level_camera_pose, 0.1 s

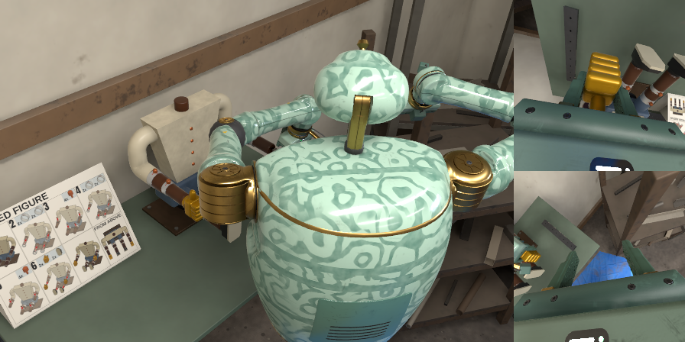R 428 809 1311, -6 78 62, 99 -1 12, 72. L 118 1009 1365, -18 97 18, -69 0 -72, 42. Base. Camera 1268, 1 61 79, 100 -2 0
R607702578494578562599499512072 L530752591482597518431500428042 B500500500

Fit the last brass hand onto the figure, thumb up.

L528752592482597518431500428031
